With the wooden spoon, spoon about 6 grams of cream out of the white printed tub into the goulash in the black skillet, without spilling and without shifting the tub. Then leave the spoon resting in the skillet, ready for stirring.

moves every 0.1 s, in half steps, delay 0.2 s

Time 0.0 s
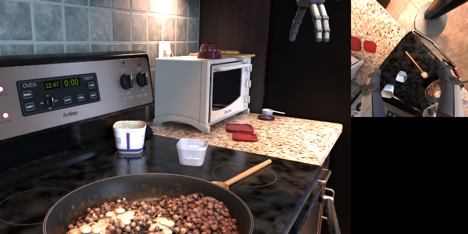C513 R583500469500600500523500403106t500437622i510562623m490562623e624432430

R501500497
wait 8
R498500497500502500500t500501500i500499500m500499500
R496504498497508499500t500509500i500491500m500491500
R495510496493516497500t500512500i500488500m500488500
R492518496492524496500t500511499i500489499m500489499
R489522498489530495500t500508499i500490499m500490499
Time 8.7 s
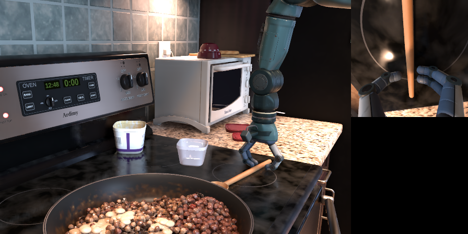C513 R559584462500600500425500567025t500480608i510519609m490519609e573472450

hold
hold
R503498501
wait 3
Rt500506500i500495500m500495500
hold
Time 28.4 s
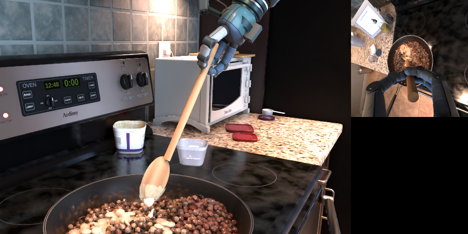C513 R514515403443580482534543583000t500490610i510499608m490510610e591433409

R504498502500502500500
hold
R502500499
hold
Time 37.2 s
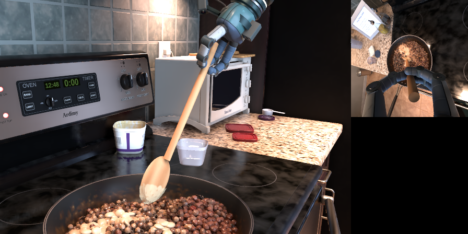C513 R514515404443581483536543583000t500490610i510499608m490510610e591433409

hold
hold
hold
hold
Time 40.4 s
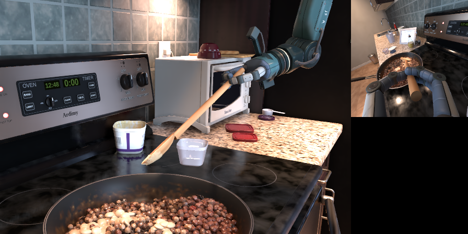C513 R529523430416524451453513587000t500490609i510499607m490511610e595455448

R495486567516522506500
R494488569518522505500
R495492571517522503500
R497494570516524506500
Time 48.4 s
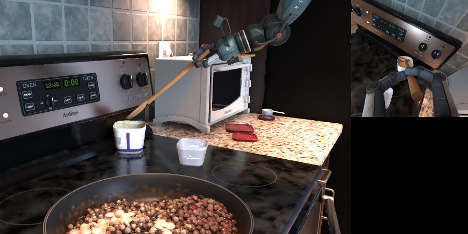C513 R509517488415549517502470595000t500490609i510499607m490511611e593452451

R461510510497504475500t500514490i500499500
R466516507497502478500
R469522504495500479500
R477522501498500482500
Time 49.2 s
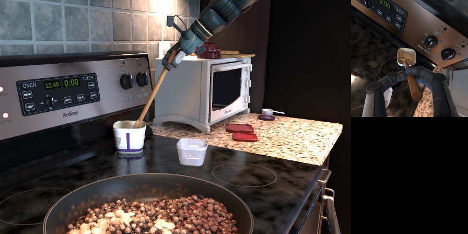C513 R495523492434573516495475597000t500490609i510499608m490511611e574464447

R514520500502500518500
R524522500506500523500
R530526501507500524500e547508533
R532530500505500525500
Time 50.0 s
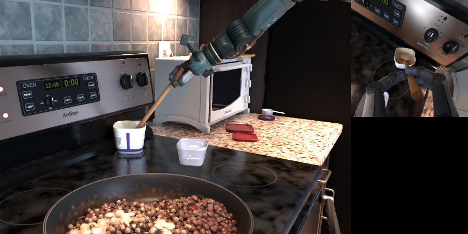C513 R502534492417553519503470595000t500490609i510499608m490511611e590472455

R569546487512500560500e524576525
R565558489515500568500
R554562490516498569500e495650525
R546550486513496561500e491642516
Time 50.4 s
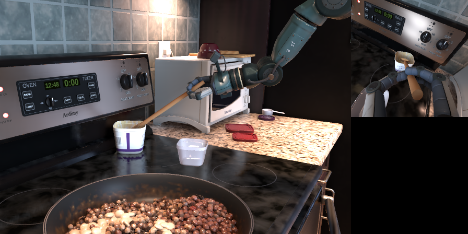C513 R516542490404516522515467593000t500490609i510499608m490511611e596489459

R536526482509494549500e506610501
R533492487505494533500e508552504
R531460496503496515500i500498498m500479483e502480518
R522456500501496504500
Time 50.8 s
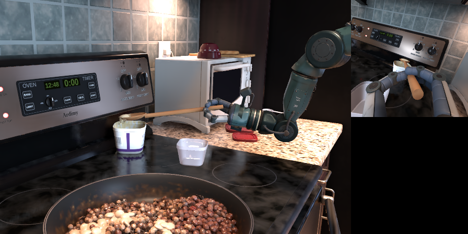C513 R525550488405475519526468591000t500490609i510499608m490511611e596511462

R510478500
R502494499
hold
hold
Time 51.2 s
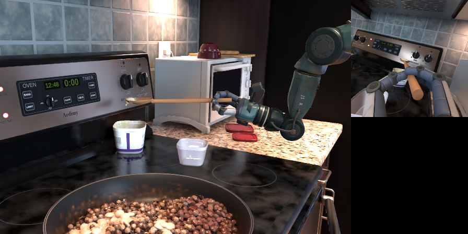C513 R529543488406471517526469591000t500490609i510499608m490511611e597506464

hold
hold
hold
hold
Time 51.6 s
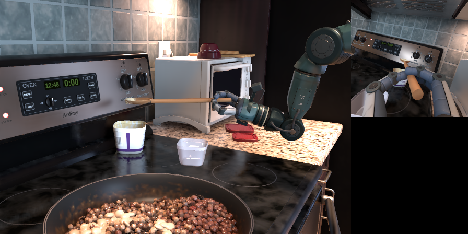C513 R529543488406471517526469591000t500490609i510499608m490511611e597506464

hold
hold
hold
hold
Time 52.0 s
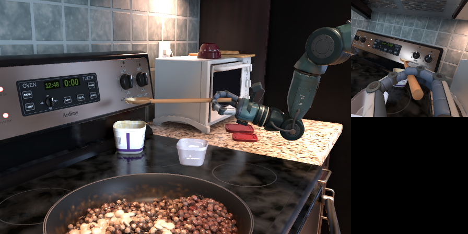C513 R529543488406471517526469591000t500490609i510499608m490511611e597506464

hold
hold
hold
R499490498498500494500
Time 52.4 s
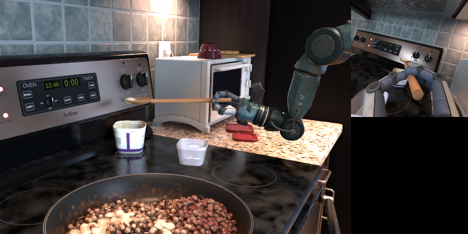C513 R529543488406471517526469591000t500490609i510499608m490511611e597506464

R499478498498500487500
R499468498498500479500
R497460499496500473500
R490454500496500469500
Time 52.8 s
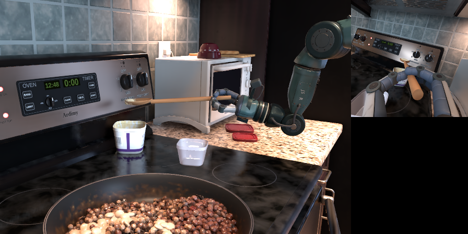C513 R528540489404478517523468592000t500490609i510499608m490511611e596496466

R484452499495500465500e486386497
R483456500495500467500
R478464500495500472500
R484474501498500479500
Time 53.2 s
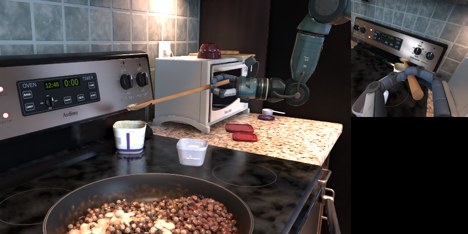C513 R525530489402506517514466593000t500490609i510499608m490511611e595473465

R490480500498500487500
R497490499498500494500
R499496498
hold
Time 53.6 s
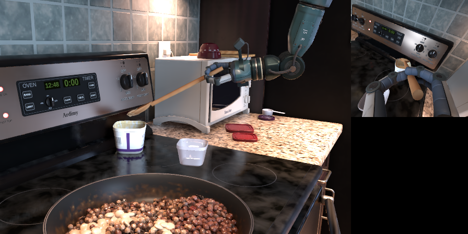C513 R523526489403517517510466593000t500490609i510499608m490511611e596465462

R501500497
R507506495502500506500
R514516495502500513500
R517528496503500522500
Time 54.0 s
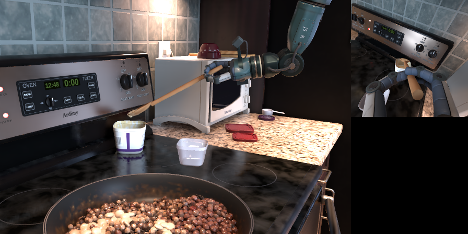C513 R523527489403517517510466593000t500490609i510499608m490511611e595466462

R519536496505500528500
R521544495505500533500
R518550495506500537500
R513548494507500534500
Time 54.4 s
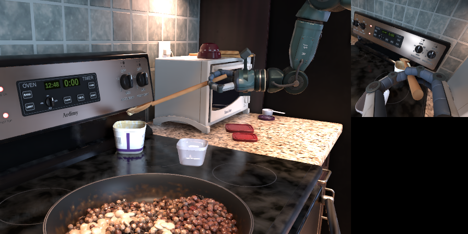C513 R527533489402499517517466593000t500490609i510499608m490511611e594482467

R507540495505500528500
R503528498502500521500
R502520496502500513500
hold
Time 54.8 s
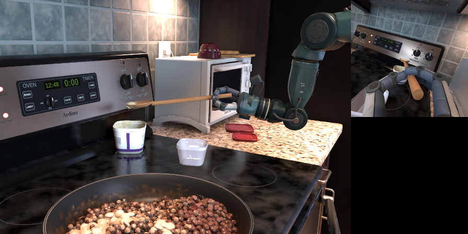C513 R529543488405474517525468592000t500490609i510499608m490511611e594503466

R501502497501500502500
hold
R501498497
hold
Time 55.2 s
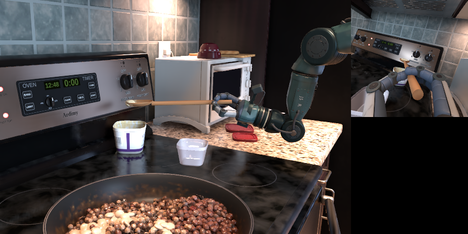C513 R529545488406471516525468591000t500490609i510499608m490511611e595506466

hold
hold
Rt500513491
hold
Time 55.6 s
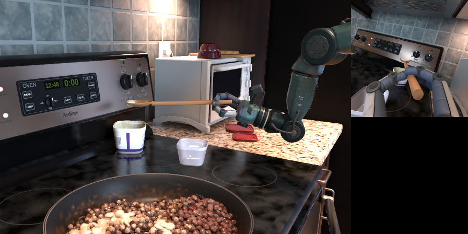C513 R529545488406472516525468591000t500490609i510499608m490511611e594506466

hold
hold
hold
hold
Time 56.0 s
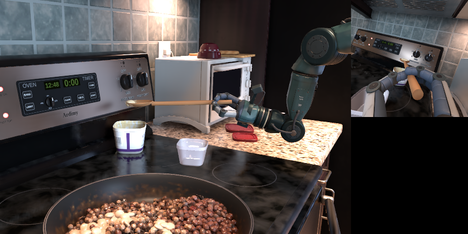C513 R529545488406472516525468591000t500490609i510499608m490511611e594506466

R501496487501496502500
R501492477500490500500
R501488466500484500500
R501486456502480499500
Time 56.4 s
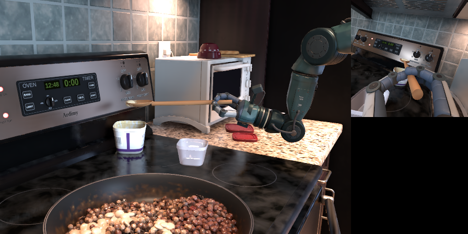C513 R529544487405471514523468592000t500490609i510499608m490511611e594505466

R501484448503476498500
R501484441501472497500
R500486440501470497500
R499488438503470498500
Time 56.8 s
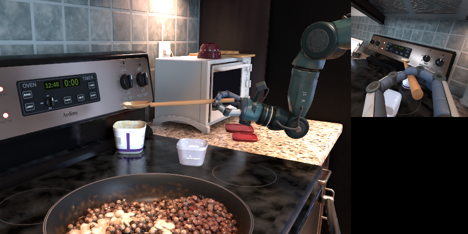C513 R529541477404473499508467594000t500490609i510499608m490511611e594500466

R499492438503472498500e503492491
R500492437501470497500e499492491
R503492437501470497500e491488494
R499496438502470499500e487494492
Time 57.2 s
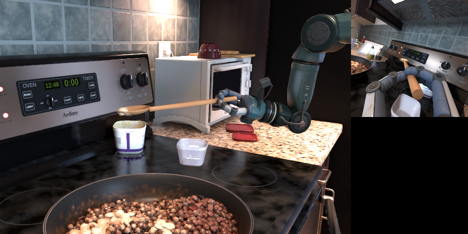C513 R529540463406476477486466593000t500490609i510499608m490511611e594497465

R496502437502470499500e491502487
R499502438502470496500e488500489
R500502437502470496500e482496488
R499504435501470497500e480504485
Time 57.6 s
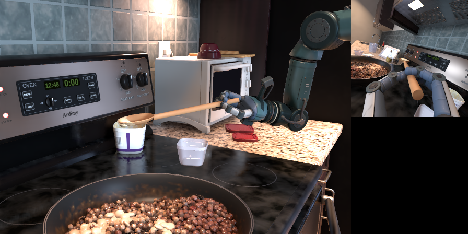C513 R529539449413478456465466587000t500490609i510499608m490511611e591496462

R498510436501470497500e480508482
R498510436501470497500e479510480
R499508445502474499500e486510480
R499510452502478499500e483510482
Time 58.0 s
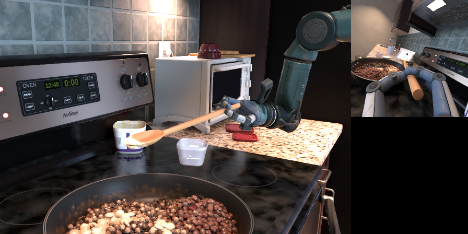C513 R529541434425481437445467576000t500490609i510499608m490511611e586498458

R500506464502484499500e488510486
R500506476501490497500e496506491
R503502486500494500500e495506496
hold
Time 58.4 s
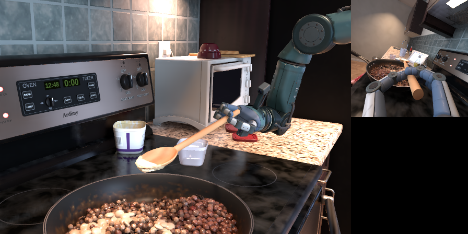C513 R529543425435483426433467566000t500490609i510499608m490511611e584500455

R501498497500500500500
hold
hold
R502494496498504494500
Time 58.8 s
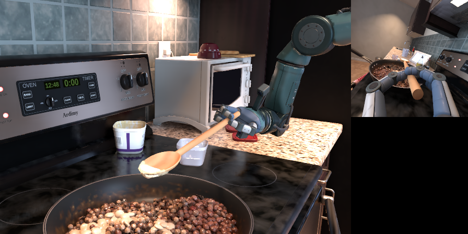C513 R529543424436482425432467566000t500490609i510499608m490511611e583499455

R504486492497506485500
R505480489499508477500
R504474485496510469500
R501464480495514460500
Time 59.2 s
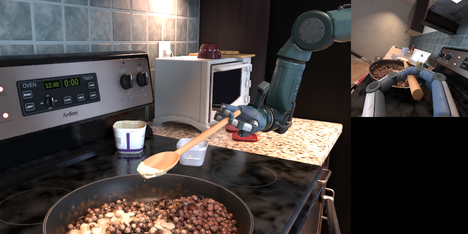C513 R530541423432487428432473568000t500490609i510499608m490511611e583492455

R497458478494518453500
R490454478494520446500
R481452476493522440500
R476454473492526438500
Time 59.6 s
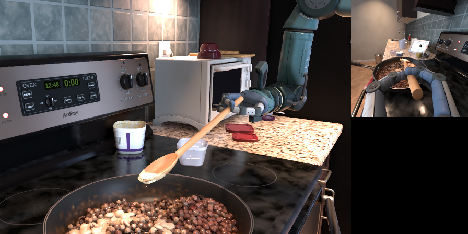C513 R529534420423509437436498577000t500490609i510499608m490511610e583469448

R475456471491530441500
R477460467489538445500
R484464465489544449500
R485466464491546451500
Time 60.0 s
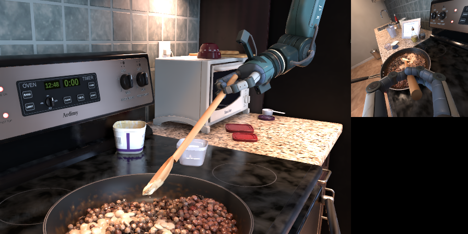C513 R524525414423542452460528588000t500490609i510499608m490510610e589446432

R481468465492544452500
R480476475494536463500
R483482485496528473500
R486486490494524477500
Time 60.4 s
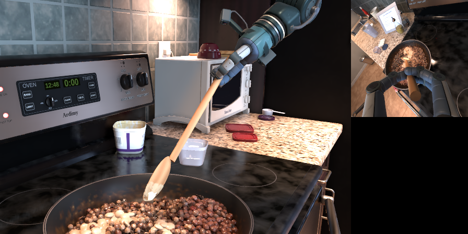C513 R520519407431567473503541591000t500490609i510499608m490510610e595436419

R484488491495522479500
R483488492498520482500
R484490491496518483500
R492492491497514485500
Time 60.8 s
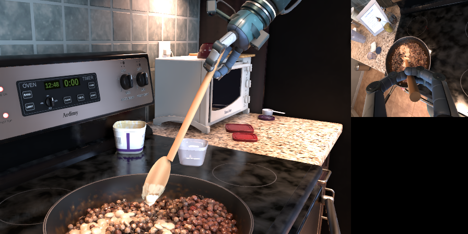C513 R516516405439577482525541588000t500490609i510499607m490510610e593433411

R497496495499512488500
R500498500
hold
hold
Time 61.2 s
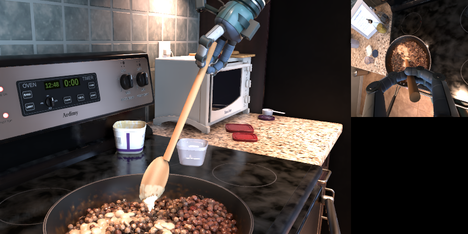C513 R514515403445583487538539584000t500490609i510499607m490510610e590433405

hold
hold
hold
R503498501
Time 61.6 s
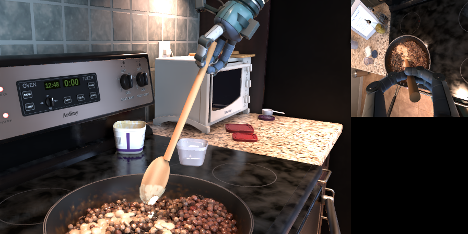C513 R514515404445583487538539584000t500490609i510499607m490510610e590433405

hold
hold
hold
hold
